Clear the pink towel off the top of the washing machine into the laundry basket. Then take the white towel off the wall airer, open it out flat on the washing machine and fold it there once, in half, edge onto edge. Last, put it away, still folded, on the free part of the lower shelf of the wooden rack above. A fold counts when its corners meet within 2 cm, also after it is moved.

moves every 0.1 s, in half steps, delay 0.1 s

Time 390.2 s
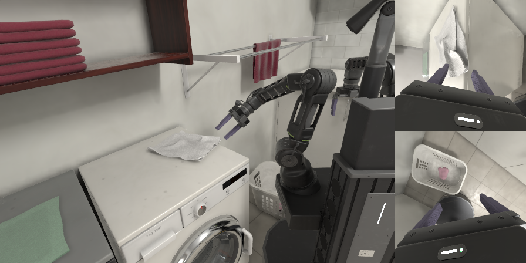C525 R696629521500600500599500489110e677554438 L519625487421556473553583518067e605555434

L497510500500502503500
L492518499499502506500
L489526499498502507497
L485526497498502507493
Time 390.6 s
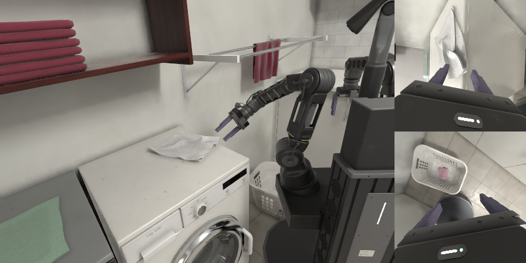C525 R696629521500600500599500489110e677554438 L518628487420553474551585517061e605555435

L481520495499502506500
L475514492500500503495
L474508490
L478498492500502500488
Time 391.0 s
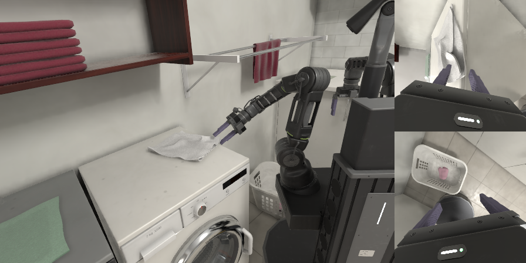C525 R696629521500600500599500489110e677554438 L513632486418550473548586515052e603554440

L488490495
L497490497501500502486
L503494500
L506498501500500500488
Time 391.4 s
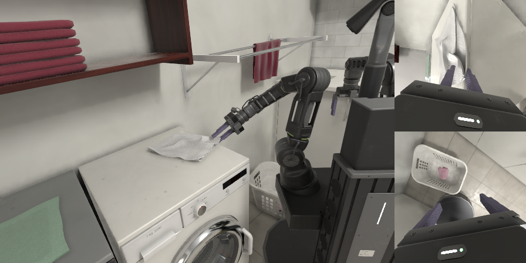C525 R696629521500600500599500489110e677554438 L511631485417550474548587515029e603554439

L507504499
L507508499500500500489
L506510501
L504508502500500500495
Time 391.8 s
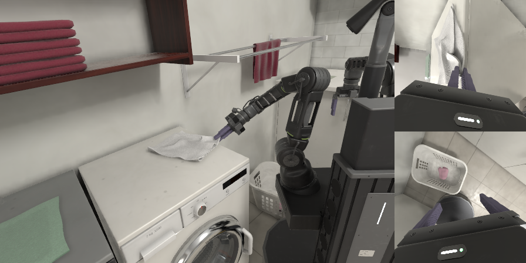C525 R696629521500600500599500489110e677554438 L512633486417550474548587515009e603554440

L503506500500500500495
hold
hold
L502506499
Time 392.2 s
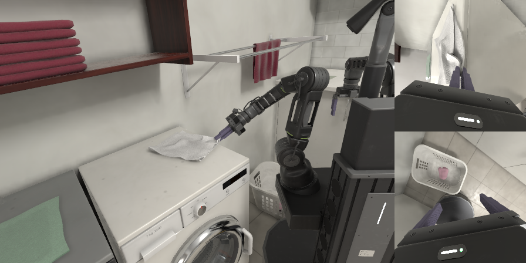C525 R696629521500600500599500489110e677554438 L513633486417548474546587515006e602554441

L502506499502500496500
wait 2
L506504501
L511502501502500499500
L517500505500500500500
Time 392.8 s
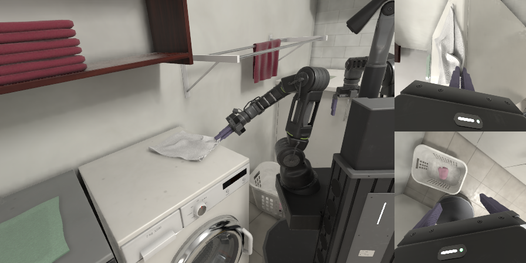C525 R696629521500600500599500489110e677554438 L513632486417549474546587515006e603554440

L521498506500498500500
L522498505500498503500e511502504
L522496505e514502504
L517494505500500503500e507500502
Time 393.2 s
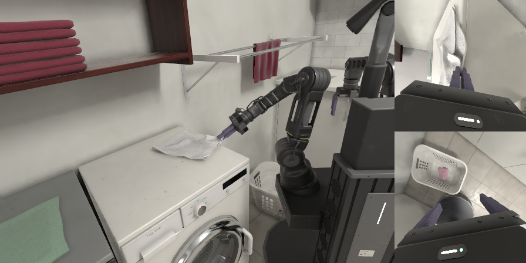C525 R696629521500600500599500489110e677554438 L518632487416546473544589514005e605555441

L510494502500500503510
L504494499
L499492498500500500520
L496490498
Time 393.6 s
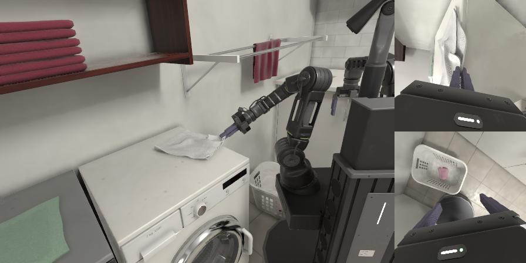C525 R696629521500600500599500489110e677554438 L520631488415545473543589514005e605555441

L495490497
L497492497
hold
hold
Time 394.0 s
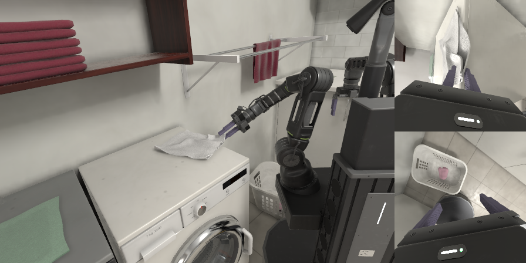C525 R696629521500600500599500489110e677554438 L519629488415546473543589514025e606555440

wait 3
L495504497
L489508493500500500497
L486510493
L485510494
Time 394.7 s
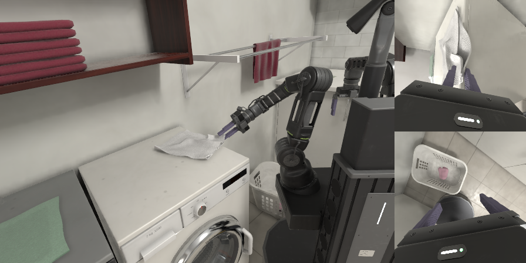C525 R696629521500600500599500489110e677554438 L518630487415545473543589514025e605555440

L486506496
L492504496500500500490
hold
L499500498500500500497
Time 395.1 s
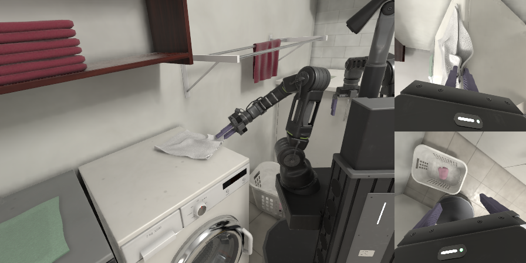C525 R696629521500600500599500489110e677554438 L515632487415545473543589514013e604554442

L499498498500500500494
L499498498500500500495
hold
L502500499
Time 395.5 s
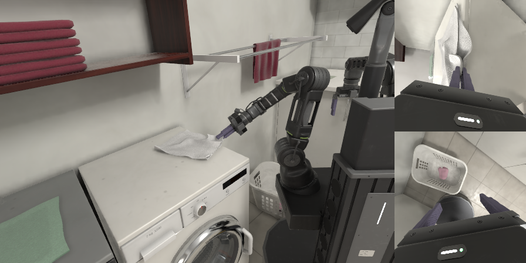C525 R696629521500600500599500489110e677554438 L515632487415545473543589514006e604554442

hold
L502500499502500499490
hold
L499500498
L499500498500500500500
hold
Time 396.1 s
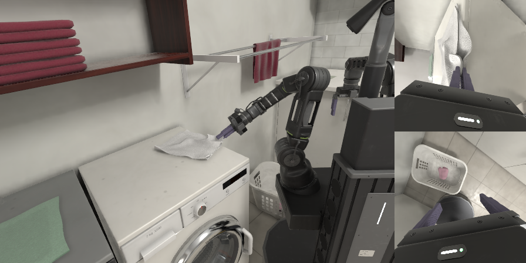C525 R696629521500600500599500489110e677554438 L515632487415545473543589514005e604554442

hold
L502504499500500500512
L503506500500500500525
L503508500
L504508499
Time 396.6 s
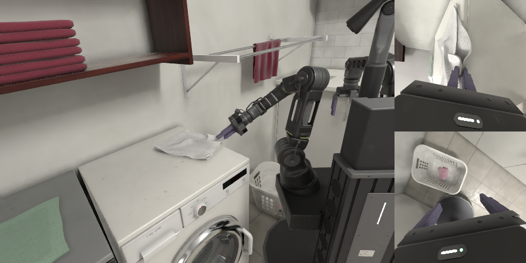C525 R696629521500600500599500489110e677554438 L515633487415545473543589514016e604554442

hold
L502500499
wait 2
L502498499500500500490
L502498499500500500480
hold
L502498499500500500470
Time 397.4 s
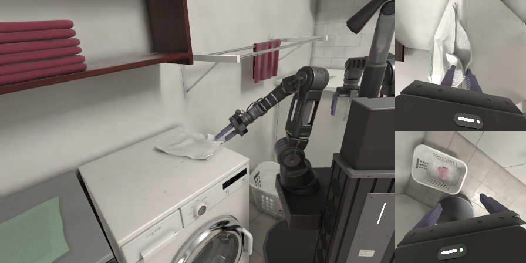C525 R696629521500600500599500489110e677554438 L516633487415545473543589514030e603554443

hold
L500498500
hold
hold
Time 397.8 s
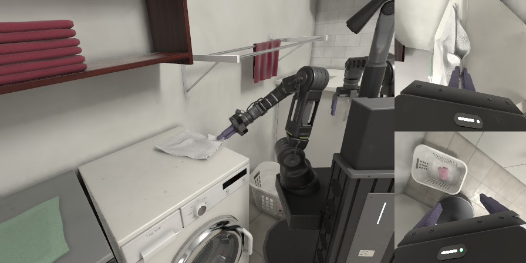C525 R696629521500600500599500489110e677554438 L516633487415545473543589514006e603554443

hold
hold
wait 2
Le525506505
Le561518517
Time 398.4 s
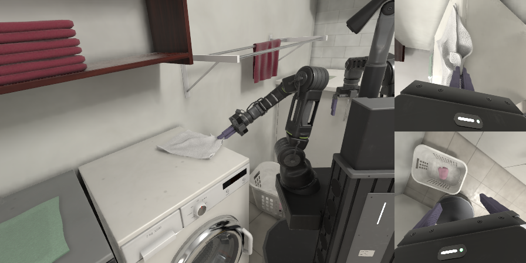C525 R696629521500600500599500489110e677554438 L516633487415545473543589514005e603554443

Le580528525
Le580534528
Le575538529
Le571540530
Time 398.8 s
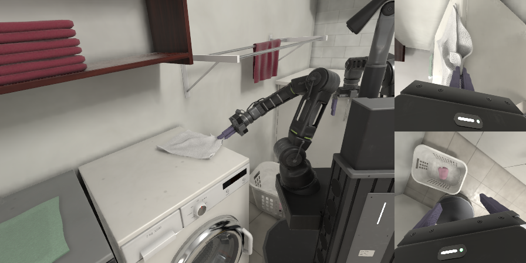C525 R696629521500600500599500489110e677554438 L516633487415545472543589514005e623562450

Le565544532
Le559548532
Le552548529
Le547550529
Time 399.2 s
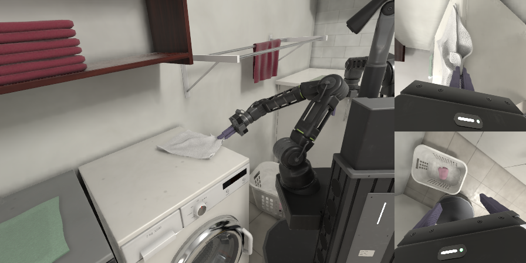C525 R696629521500600500599500489110e677554438 L516633487415545473543589514005e634570455

Le542552530
Le538552528
L496494495502500499500e524536519
L492486494e501502502
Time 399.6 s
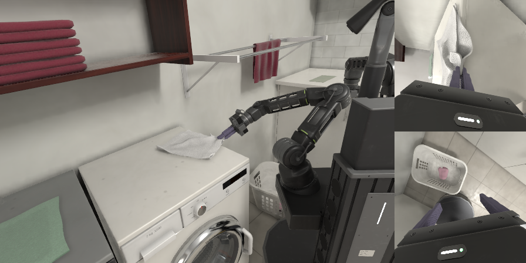C525 R696629521500600500599500489110e677554438 L516633487415545473543589514005e644584463

L484474490502502496500e480468482
L473458483504504492500e467450470
L464442478504508489500e461446459
L458432470503512487500e457446447
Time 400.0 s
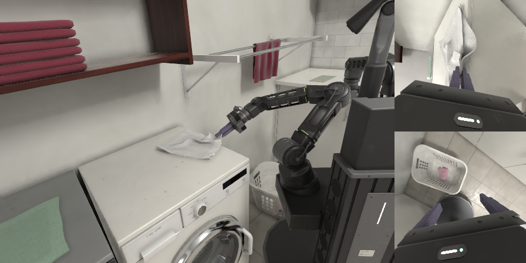C525 R696629521500600500599500489110e677554438 L513627485417549475547587515005e640577459

L454428463501518486500e454448434
L452430457501522486500e453456427
L450432455501526486500e450462420
L452436454500528484500e443468412
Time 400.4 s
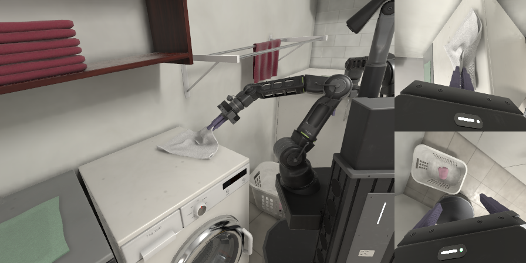C525 R696629521500600500599500489110e677554439 L503612478420559487558581510005e630565444

L456442453499528486500e442476413
L460450455498530488500e446486418
L466458458498532488500e449492425
L471464462497532490500e450498432
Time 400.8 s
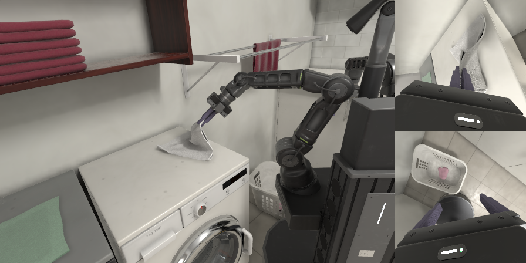C525 R696629521500600500599500489110e677554439 L493599468427568505568574495005e617560424

L474468465496532493500
L475470466496532493500
L476470468496530493500e451502462
L479472471496528493500e454500476
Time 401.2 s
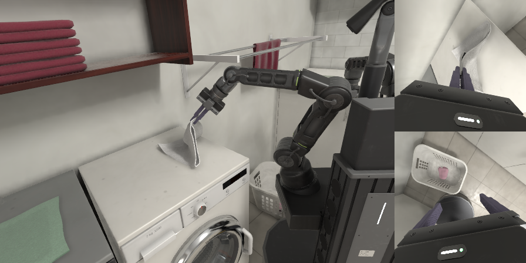C525 R696629520500600500599500489110e677554439 L486591459437574523569568475005e603560408

L485478476498522494500
L490486482497516497500
L495492491499510498500
hold
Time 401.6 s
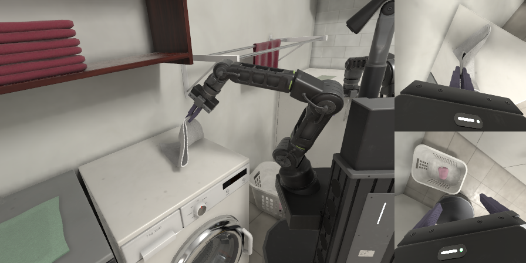C525 R696629520500600500599500489110e677554439 L483588454443576531568564464005e597561405

L500498500
hold
hold
hold
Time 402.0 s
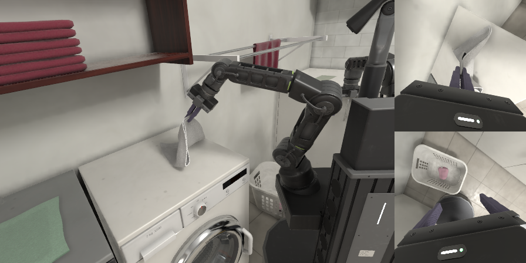C525 R696629520500600500599500489110e677554438 L482587454444577532567564463005e596561405

hold
hold
hold
hold
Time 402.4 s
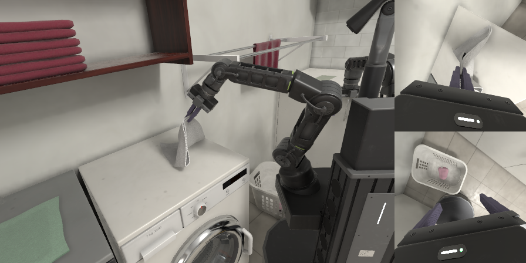C525 R696629520500600500599500489110e677554438 L482587454444577532567564463005e596561405

hold
hold
hold
hold
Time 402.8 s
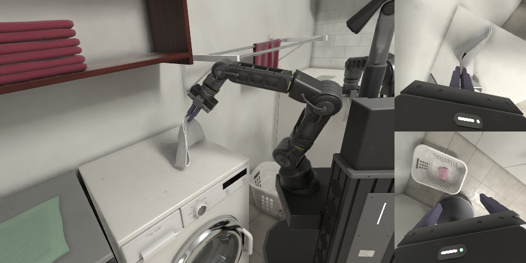C525 R696629520500600500599500489110e677554438 L482587454444577532567564463005e596561405

L502498499
R500494500 L502492499
R500484500e500486500 L502484499e500484503
R502476499e500472500 L501476502e501472502
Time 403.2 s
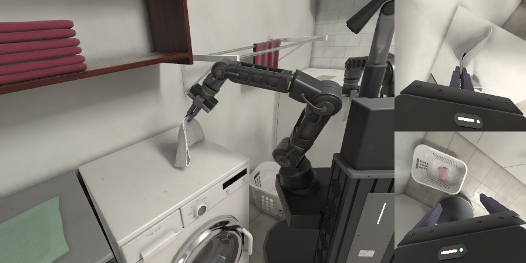C525 R696628520500600500599500489110e677553438 L483586454444577532567564463005e596559405

R503468500e500464500 L501468502e500464500
R500460500e500462500 L502460499e498462501
R500454500e500460500 L502452499e497460503
R502450499e502460499 L502448499e496460501
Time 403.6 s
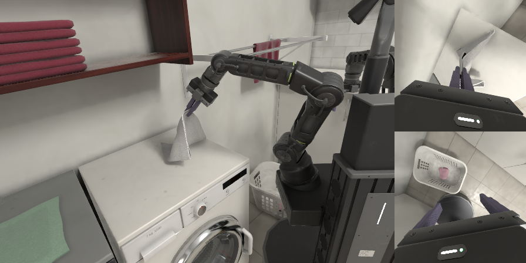C525 R696621520500600500599500489110e677547438 L483580454444577532567564463005e596553405

R503454500e500460500 L502454499e497460500
R500460500e500460500 L500460500e498460501
R500462500e500460500 L500460500e498460501
R502460499e500460500 L502458499e500460500
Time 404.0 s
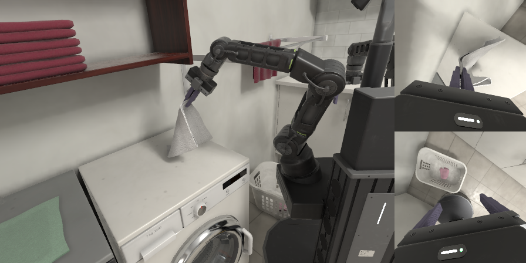C525 R696611520500600500599500489110e677538438 L482569454444577532567564463005e596544405

R502458499e500460500 L503458500e500460500
R500462500e500460500 L501460502e500460500
R500462500e500460500 L500460500e499460498
R502462499e500460500 L502460499e499460498
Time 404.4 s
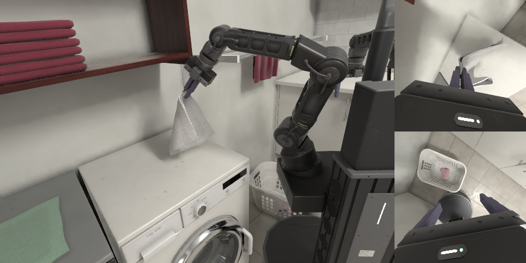C525 R696602520500600500599500489110e677529438 L483560454444577532567564463005e596535405

R503458500e500460500 L502458499e500460500
R503460500e500460500 L502460499e500460500
R500460500e500460500 L502458499e498460501
R500462500e500460500 L502460499e500460500
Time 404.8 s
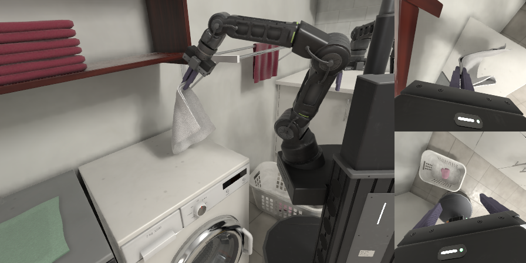C525 R696593520500600500599500489110e677520438 L483551454444577532567564463005e596526405

R500460500e500460500 L501460502e500460500
R502458499e500460500 L501458502e497460500
R502458499e500460500 L502458499e497460500
R502462499e500460500 L502460499e500460500
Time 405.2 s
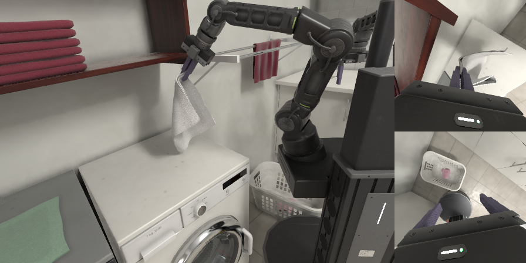C525 R696583520500600500599500489110e677508438 L483541454444577532567564463005e596515405

R500464500e500460500 L502462499e500460500
R501460502e500460500 L502458499e500460500
R503460500e500460500 L502458499e500460500
R502460499e500460500 L501460502e498460501
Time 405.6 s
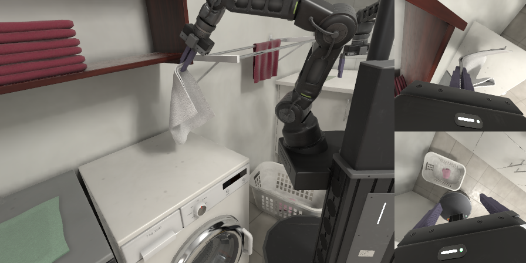C525 R696574521500600500599500489110e677499438 L483532454444577532567564463005e596506405

R500460500e500460500 L501460502e498460501
R500464500e500460500 L502464499e500460500
R502472499e498460501 L502470499e503462497
R502482499e498472501 L502480499e500472497
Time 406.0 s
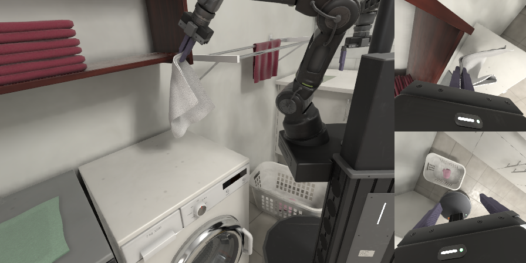C525 R696566520500600500599500489110e677490438 L482524454444577532567564463005e596497405

R502490499e500488500 L502490499e499488498
hold
hold
hold
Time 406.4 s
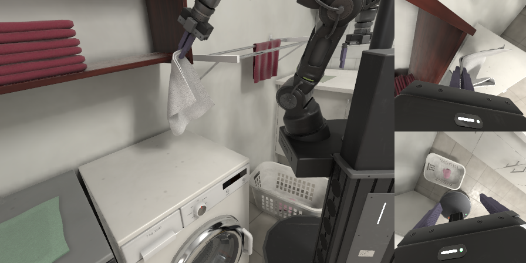C525 R696564520500600500599500489110e677489438 L482523454444577532567564463005e596496405

hold
hold
hold
hold
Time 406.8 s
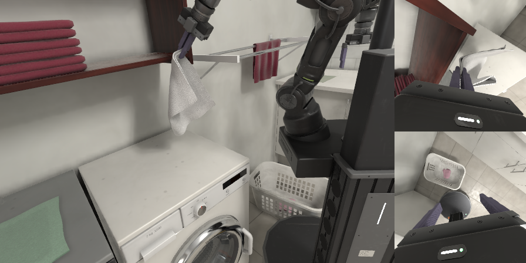C525 R696564520500600500599500489110e677489438 L482522454444577532567564463005e596496405

hold
hold
hold
hold
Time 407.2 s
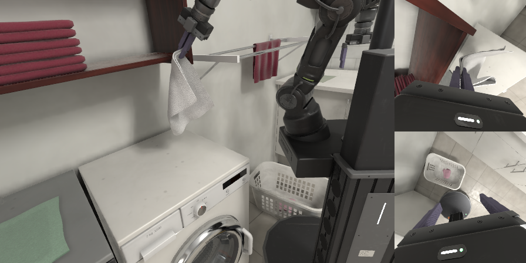C525 R696564520500600500599500489110e677489438 L482522454444577532567564463005e596496405

hold
hold
hold
hold
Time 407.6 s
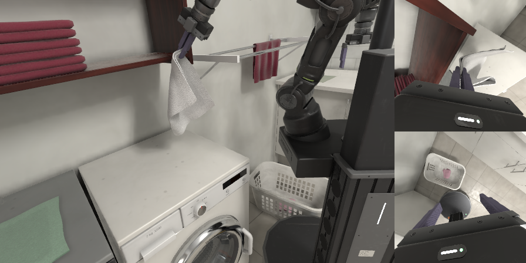C525 R696564520500600500599500489110e677489438 L482522454444577532567564463005e596496405

hold
hold
L498492501498502501500
L496486501498504501500
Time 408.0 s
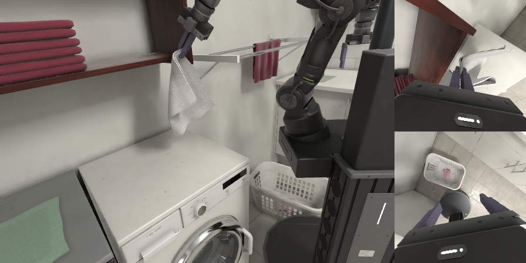C525 R696564520500600500599500489110e677489438 L482522454444577532567564463005e596496405

R501500502 L489480506500506503500
L480476511502508506500
L471474518502510509500
L462476526500510510500
